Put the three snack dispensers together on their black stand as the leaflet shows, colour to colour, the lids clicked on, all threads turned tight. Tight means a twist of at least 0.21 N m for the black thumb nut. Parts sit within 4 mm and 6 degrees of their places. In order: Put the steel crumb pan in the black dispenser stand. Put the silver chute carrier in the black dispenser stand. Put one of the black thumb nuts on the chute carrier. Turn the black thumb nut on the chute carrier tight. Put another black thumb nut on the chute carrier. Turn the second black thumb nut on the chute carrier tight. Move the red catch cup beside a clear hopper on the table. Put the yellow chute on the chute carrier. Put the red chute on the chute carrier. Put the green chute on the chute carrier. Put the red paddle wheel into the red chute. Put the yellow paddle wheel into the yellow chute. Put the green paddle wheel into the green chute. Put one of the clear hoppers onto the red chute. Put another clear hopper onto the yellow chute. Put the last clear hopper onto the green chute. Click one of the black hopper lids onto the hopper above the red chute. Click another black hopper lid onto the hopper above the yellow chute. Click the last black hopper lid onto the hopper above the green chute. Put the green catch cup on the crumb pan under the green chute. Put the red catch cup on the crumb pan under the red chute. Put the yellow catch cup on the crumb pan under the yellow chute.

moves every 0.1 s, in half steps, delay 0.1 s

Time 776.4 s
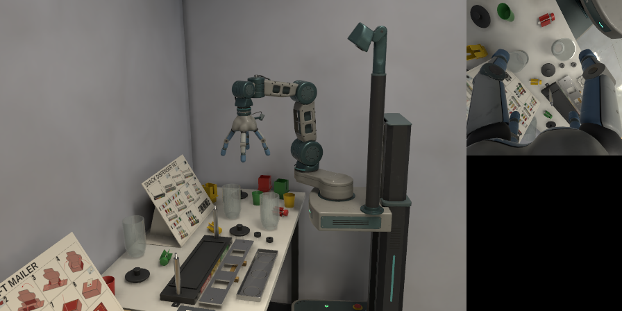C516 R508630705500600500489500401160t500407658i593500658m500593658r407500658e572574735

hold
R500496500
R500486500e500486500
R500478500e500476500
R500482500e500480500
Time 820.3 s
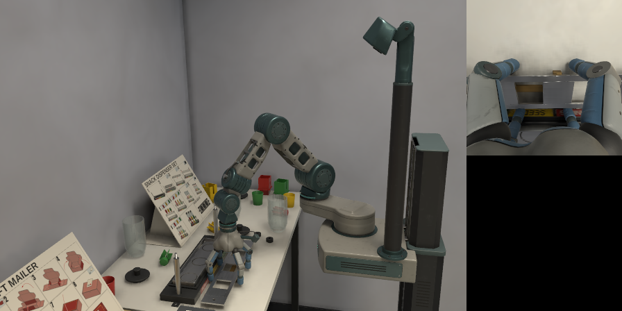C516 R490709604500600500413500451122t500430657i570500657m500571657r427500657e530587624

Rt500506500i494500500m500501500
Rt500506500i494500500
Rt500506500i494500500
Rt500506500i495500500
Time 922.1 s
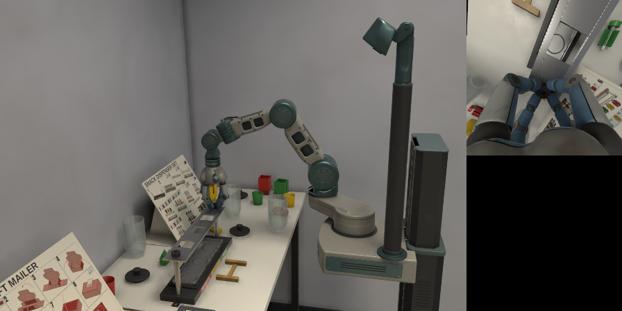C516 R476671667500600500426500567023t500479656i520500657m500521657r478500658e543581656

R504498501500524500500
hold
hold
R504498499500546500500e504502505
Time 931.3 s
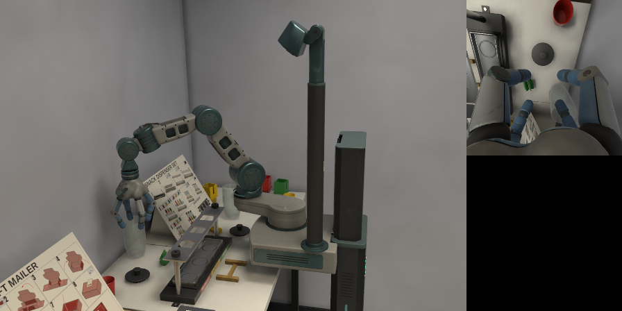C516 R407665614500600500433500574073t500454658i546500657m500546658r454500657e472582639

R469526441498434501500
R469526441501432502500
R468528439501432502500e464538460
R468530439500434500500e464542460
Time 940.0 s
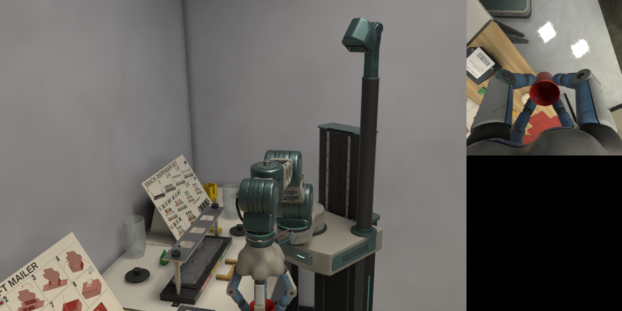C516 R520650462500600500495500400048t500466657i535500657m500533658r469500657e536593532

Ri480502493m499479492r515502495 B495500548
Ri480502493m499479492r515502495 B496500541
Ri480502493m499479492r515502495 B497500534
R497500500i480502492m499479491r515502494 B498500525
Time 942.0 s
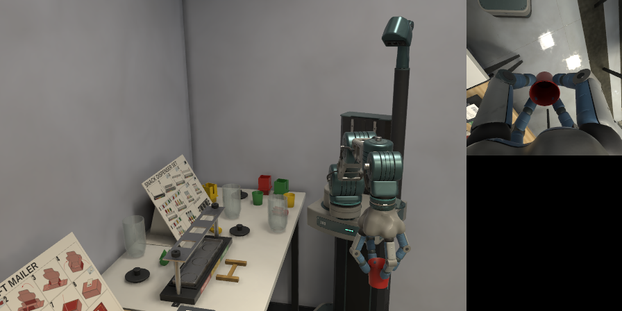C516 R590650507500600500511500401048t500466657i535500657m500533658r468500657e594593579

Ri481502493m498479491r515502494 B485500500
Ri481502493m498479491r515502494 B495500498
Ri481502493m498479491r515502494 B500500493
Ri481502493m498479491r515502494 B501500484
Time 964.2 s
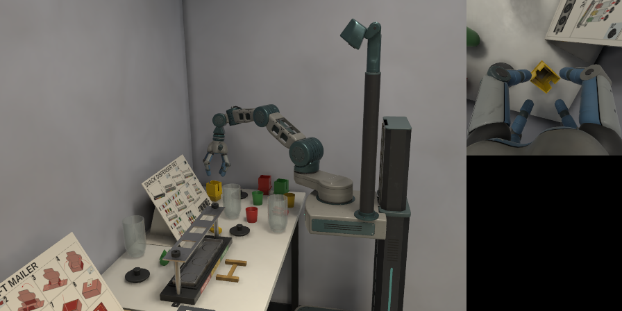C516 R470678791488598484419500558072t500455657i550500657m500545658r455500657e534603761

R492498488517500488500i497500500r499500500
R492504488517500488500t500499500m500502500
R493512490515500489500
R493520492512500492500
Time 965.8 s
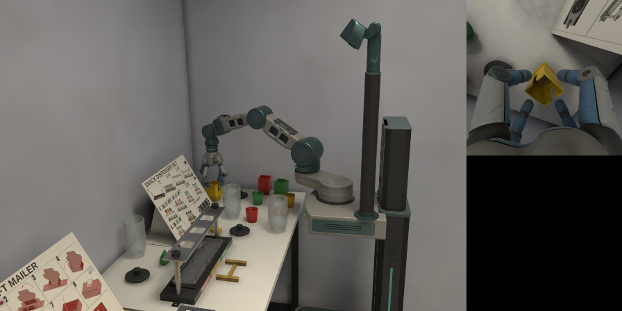C516 R468691788500600500417500555071t500455657i545500657m500545657r455500657e526603752

R500516500
hold
hold
Ri493500500r507500500
Ri495500501r505500501
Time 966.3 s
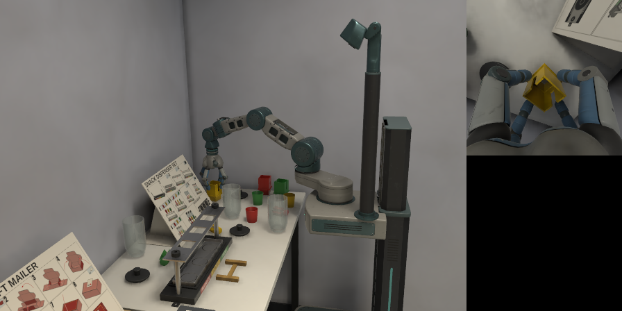C516 R468694788500600500417500555071t500455657i545500657m500545657r455500657e526604752

Ri495500501
Ri495500501r505500501
Ri495500501r505500501
Ri495500501r505500501
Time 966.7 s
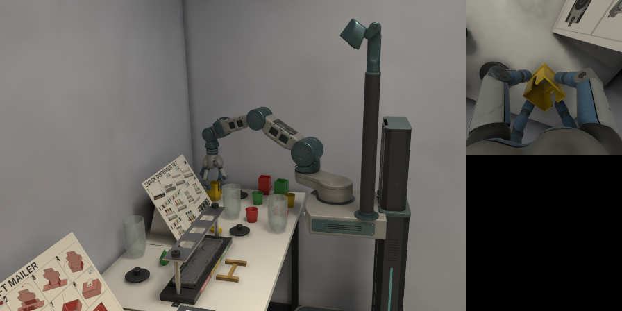C516 R468694788500600500417500555071t500455657i538500658m500545657r461500658e526604752

Ri495500501r505500501
Ri495500501r505500501
Ri495500501r505500501
Ri495500501r505500501
Rr505500501
Ri493500500r507500500
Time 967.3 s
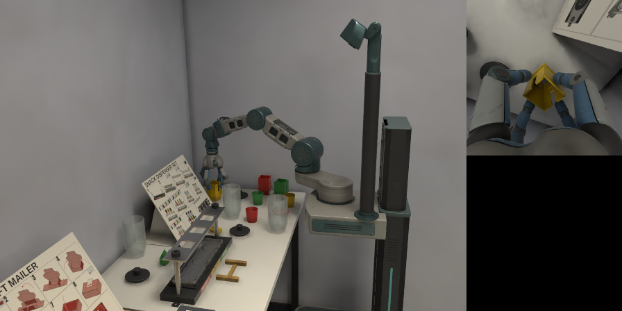C516 R468693788500600500417500555071t500455657i536500662m500545657r464500662e526604752

hold
R500494500
R500484500
R500466500
R500448500
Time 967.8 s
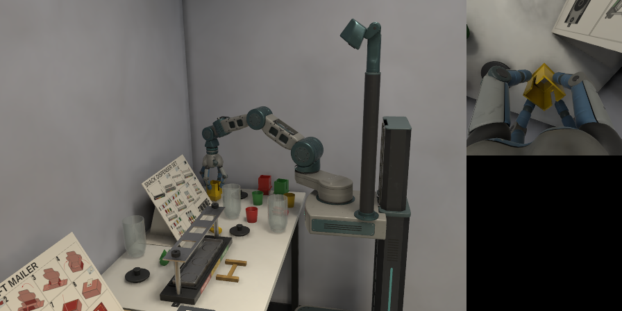C516 R468692788500600500417500555071t500455657i536500663m500545657r464500663e526603752

R500432500
R500424500
R500420500
R500420500e509486495
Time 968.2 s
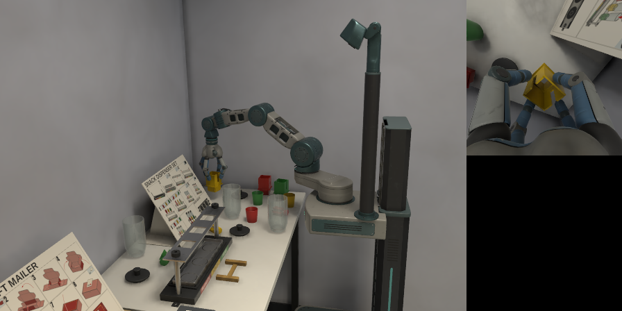C516 R468678788500600500417500555071t500455657i536500663m500545657r464500663e528599750

R499420498e505490496
R503422497e502490493
R515432489e513478488
R528444476e530462482
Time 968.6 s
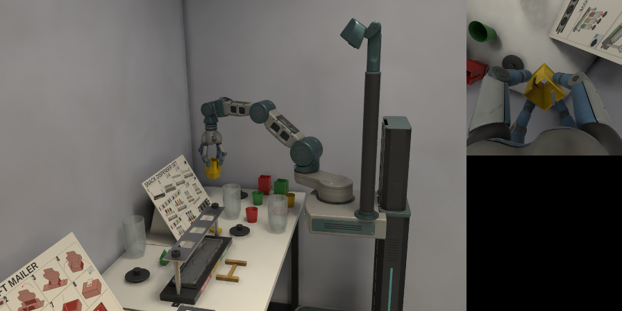C516 R469659788500600500417500555071t500455657i536500663m500545657r464500663e530594748

R545464465e552450477
R556486457e561446474
R549498463e556458478
R535500472e539472485
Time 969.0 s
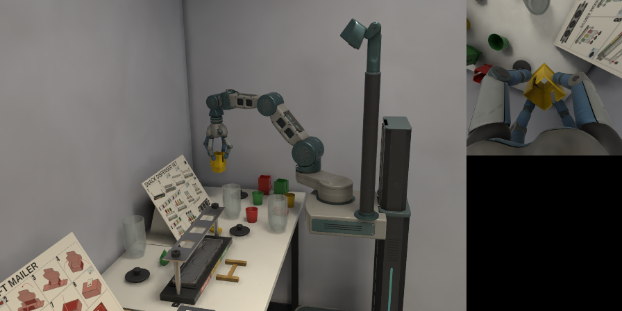C516 R477653781500600501417499556071t500455657i536500663m500545657r464500663e539586744

R520500485
R507500496
hold
hold
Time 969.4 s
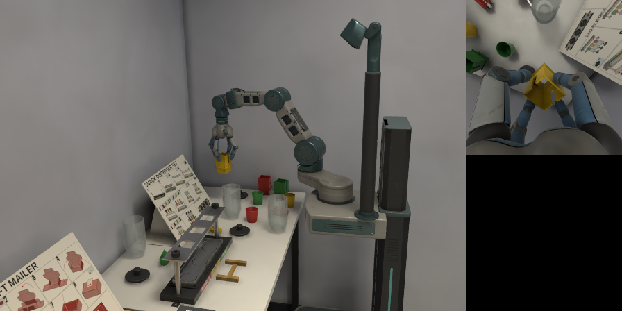C516 R482653777500600500417500556071t500455657i536500663m500545657r464500663e545582742

hold
R490498488500498500500
R464494459500496500500
R432488417500494500500
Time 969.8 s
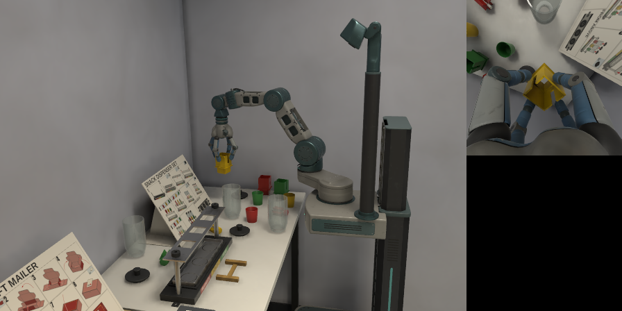C516 R481653777500600500417500555071t500455657i536500663m500545657r464500663e544582742

R404482369500492500500
R386476320500488500500e425518423
R384474274500486500500e419522402
R399472234500486500500e419524377
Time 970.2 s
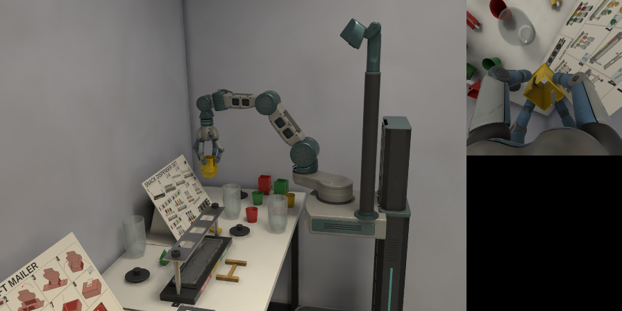C516 R462649750500600500413500550071t500455657i536500663m500545657r464500663e532584730

R425470205500484500500e427524355
R458470190500482500500e443526342
R495472193500484500500e462526340
R528476212501486502500e478526345
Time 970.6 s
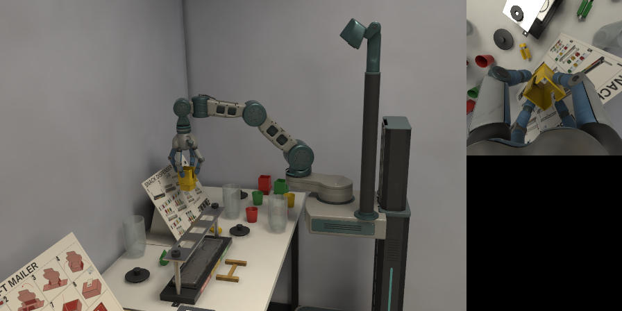C516 R446643688501600500408501539071t500455657i536500663m500545657r464500663e516589700

R552478246499486503500e500522360
R566482290498488501500e509520377
R563486342497490499500e513516403
R546492395e513510435
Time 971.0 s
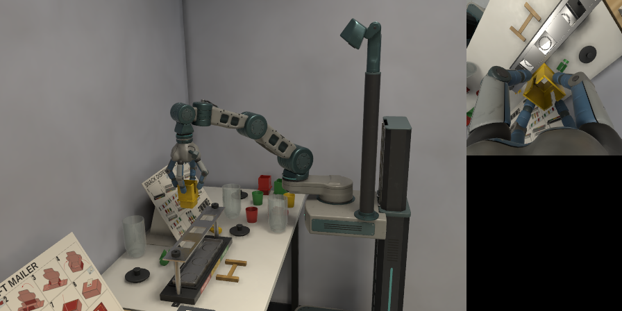C516 R458638629500600501404500529071t500455657i536500663m500545657r464500663e515596664

R525496448498496501500e509504468
R508498485
hold
hold
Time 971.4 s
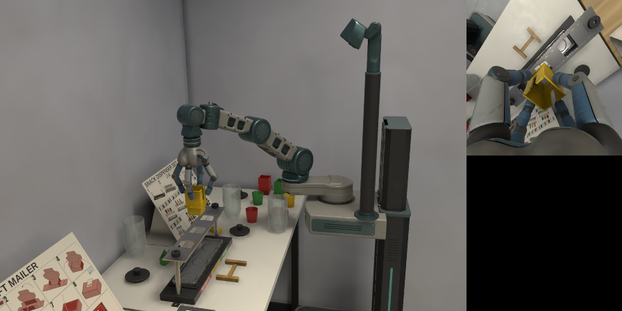C516 R463638618500600500404500527071t500455657i536500663m500545657r464500663e516596660

hold
R501516502
R501536502
R501552502
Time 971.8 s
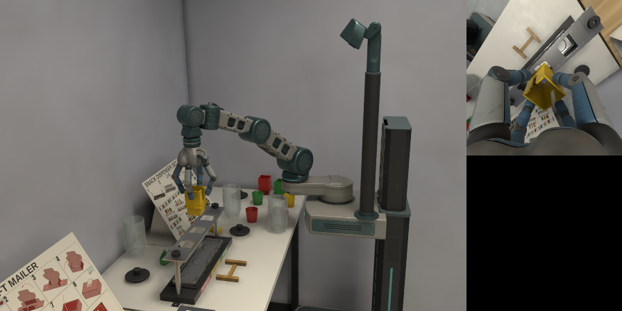C516 R463639618500600500404500527071t500455657i536500663m500545657r464500663e517596661

R500556500
R500548500
R500534500e499518509
R501518502e497518505
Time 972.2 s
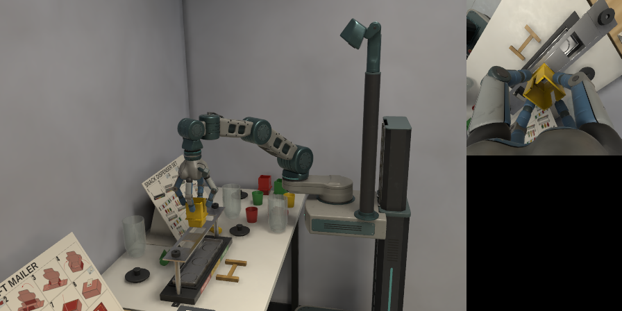C516 R463650618500600500404500527071t500455657i536500663m500545657r464500663e517598664

hold
hold
hold
R500510500e504492499
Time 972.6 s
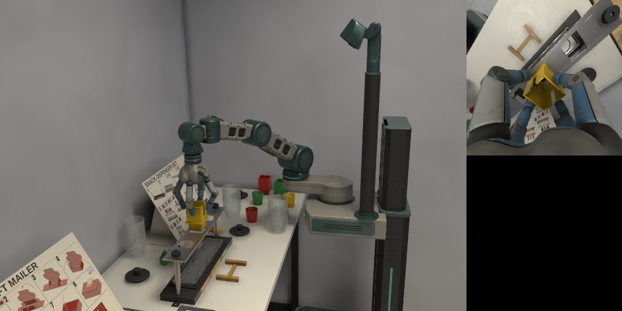C516 R463652618500600500404500527071t500455657i536500663m500545657r464500663e517600664

R501520502e506486500
R501526502e505488503
R501526502e499492504
R501524502500500500500e499498503
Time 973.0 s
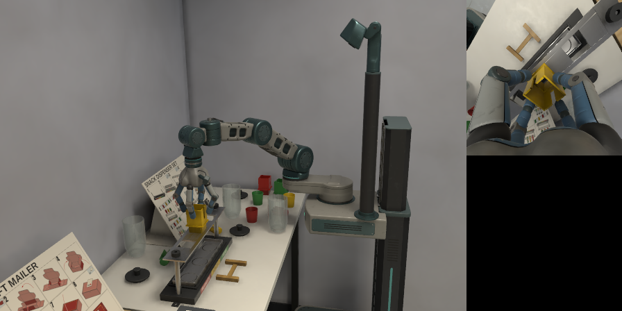C516 R463656619500600500404500527071t500455657i536500663m500545657r464500663e518598664

R500522500e500498500
R500516500
R500512500
hold
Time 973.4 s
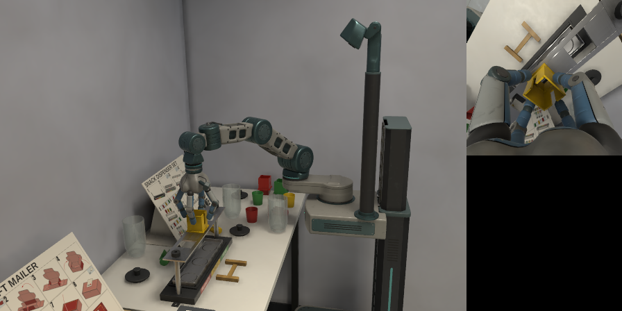C516 R463661619500600500404500527071t500455657i536500663m500545657r464500663e518598665

hold
hold
Ri508500500r492500500
hold
Ri508500500
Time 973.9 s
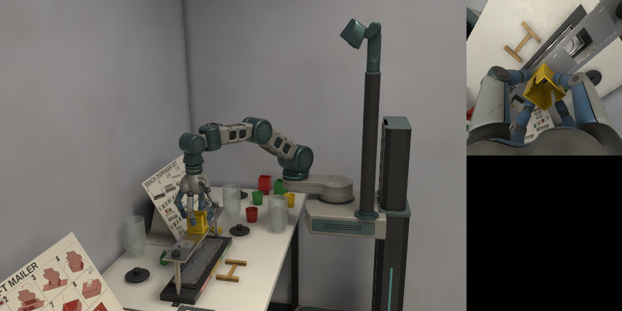C516 R463662619500600500404500527071t500455657i536500663m500545657r464500663e518598665

Ri505500499r495500499
Ri505500499r495500499
Ri505500499r495500499
Ri505500498r495500498
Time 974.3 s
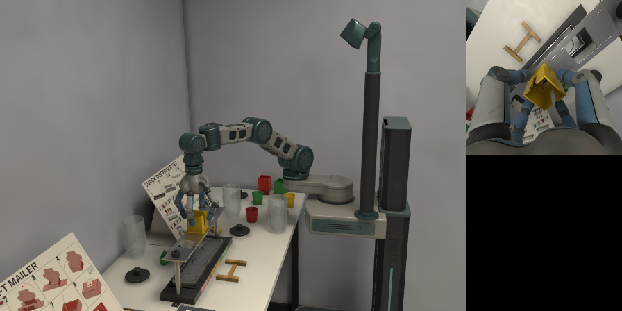C516 R463662619500600500404500527071t500455657i545500662m500545657r455500662e518598665

Ri505500498r495500498
Ri505500498r495500498
Ri502500498r499500498
Ri499500498r501500498
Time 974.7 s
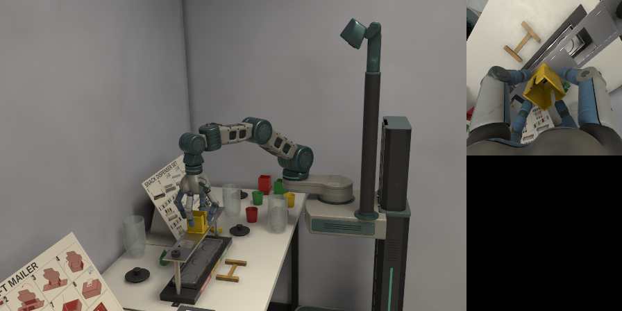C516 R463662619500600500404500527071t500455657i551500660m500545657r449500660e518598665

Ri497500498r503500498
Ri496500499r503500499
R500496500
R500488500
R500476500
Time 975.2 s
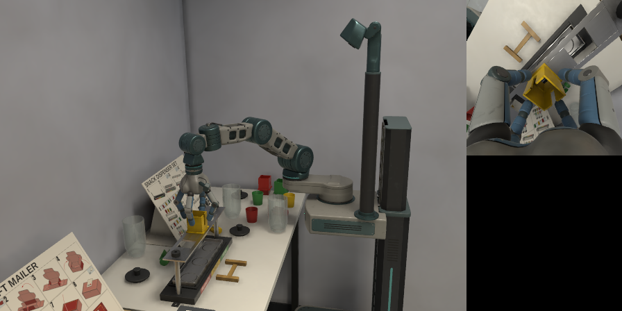C516 R463661619500600500404500527071t500455657i548500658m500545657r452500658e518598665

R500468500
R500462500e506480492
R501460502e505478490
R502474499
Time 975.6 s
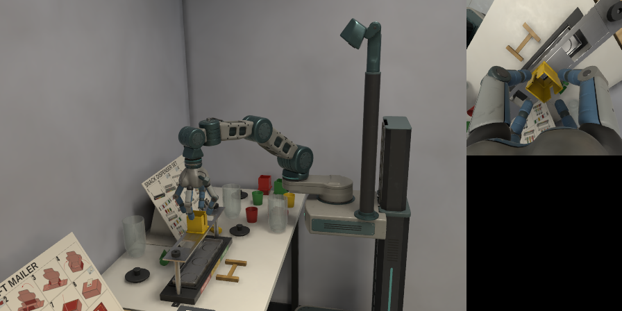C516 R463655619500600500404500527071t500455657i547500658m500545657r452500658e519595664

hold
hold
hold
R500486500t500502500i495500499m500497500r505500499e504488492
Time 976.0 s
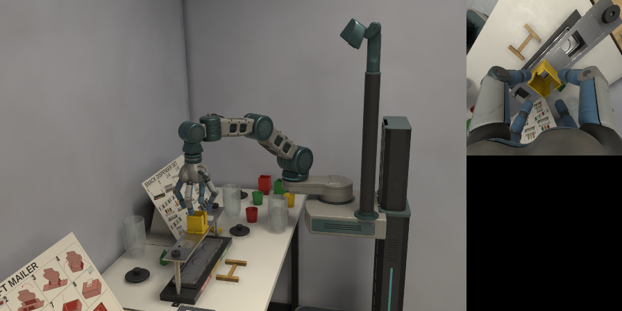C516 R463652619500600500404500527071t500455657i547500658m500545657r452500658e519594663

R498472501t500505499i491500498m500492499r509500498e508478485
R500464500t500502500i496500500m500498500r504500500e512470479
R502468499t500507499i489500498m500490498r510500498e516466476
R503482501t500499501i501500501m500502501r499500501e514474483
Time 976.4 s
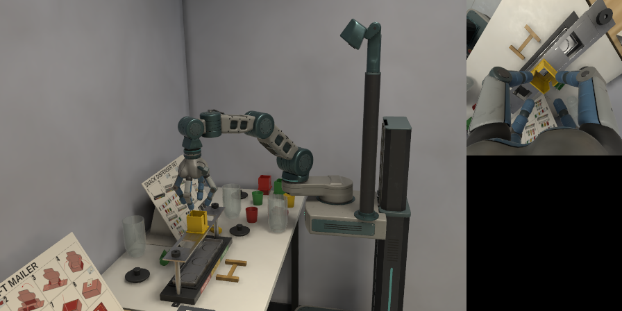C516 R463646619500600500404500527063t500458657i541500657m500540657r458500657e521589660

Re508486493
R501502502i505500501m500505501
hold
hold
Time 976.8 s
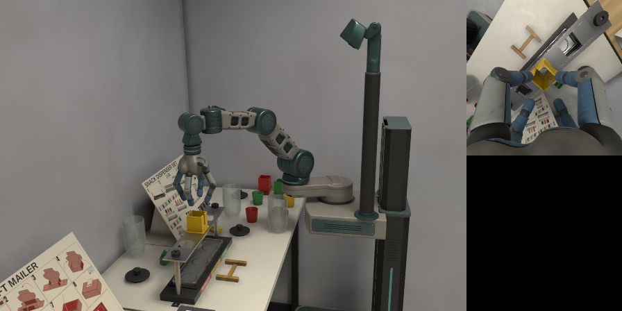C516 R463644619500600500404500527064t500458658i541500658m500541658r458500658e522588659

R497502509
R486506534
R470510570501500502500
R457516608
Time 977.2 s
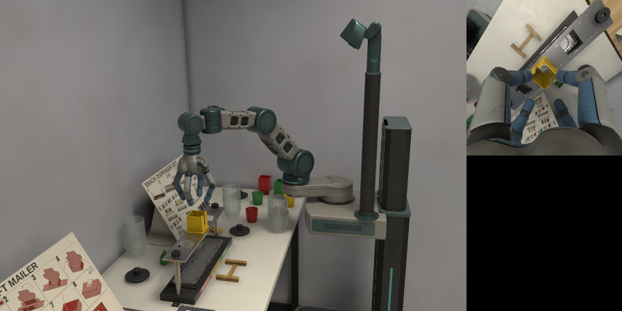C516 R461645624500600500404500527066t500458658i542500658m500542657r458500658e521587663

R454520645501502504500
R455526682504502505500
R465530715506502505500
R483536743506504505500e517484625
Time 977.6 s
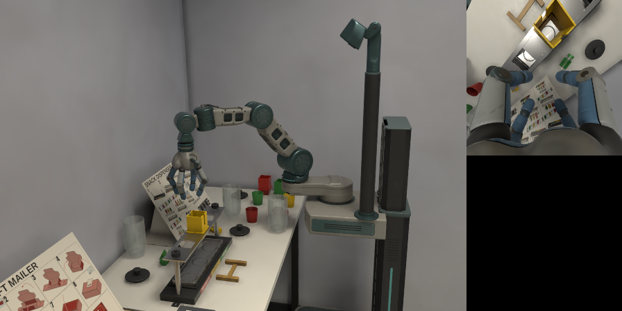C516 R452650652497600502404497527066t500458658i542500658m500542657r458500658e520584677

R507538766508504504500e530484635
R538540779509502501500e544482633
R573540777511502501500e559480626
R604542769512502498500e573480617
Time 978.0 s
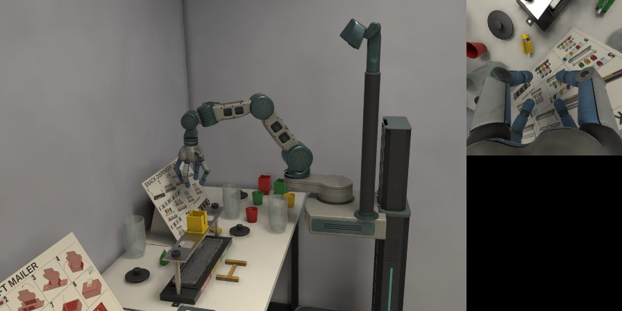C516 R452658708495600506405494529066t500458658i542500658m500542657r458500658e526581705

R636540755513500496500e583482608
R657538729513500494500e590484593
R672534697513500494500e594486577
R676532664512500492500e591488561
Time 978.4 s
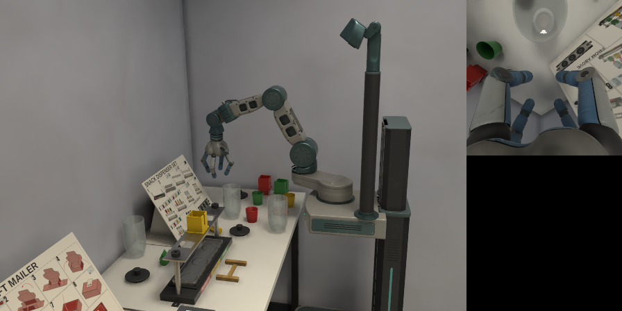C516 R484668768498599516404494529066t500458658i542500658m500542657r458500658e549576733

R670528631510500491500e582490547
R653524598507500489500e572492534
R627518571506500492500
R599514548504500492500
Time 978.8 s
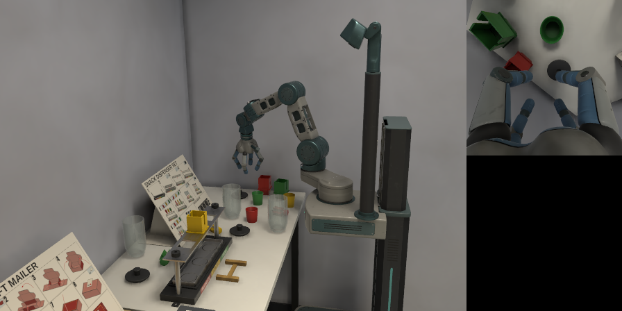C516 R516673793503598521404497528066t500458658i542500658m500542657r458500658e562575740

R565508527
R533504512503500497500
hold
hold
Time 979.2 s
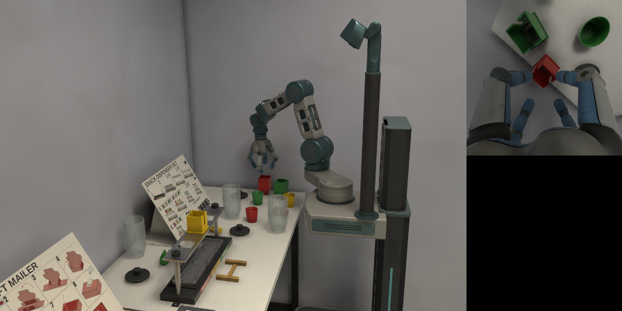C516 R531675801506597523404499528066t500458658i542500658m500542657r458500658e569574742

hold
hold
hold
R500516500
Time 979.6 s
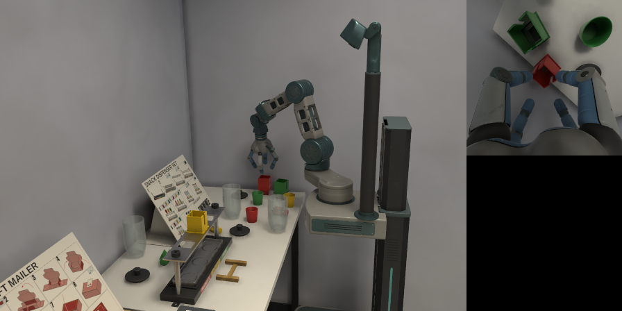C516 R531675800506597524404500528066t500458658i542500658m500542657r458500658e569574742

R500532500
R500536500
R499530498
R499518498
